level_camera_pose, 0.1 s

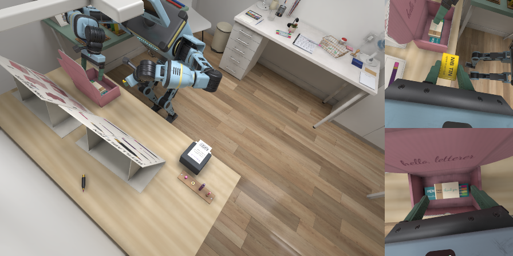R -430 750 769, -23 91 -33, -87 -4 49, 101. L -207 698 691, -51 77 39, 61 0 80, 39. Base. Camera 878, 15 84 53, 98 -17 0
R393688442477591467413496549101 L448675423449577539561500580039 B500500500

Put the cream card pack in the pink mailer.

R388677446481593468405491531101 L445676424449577539561500580029
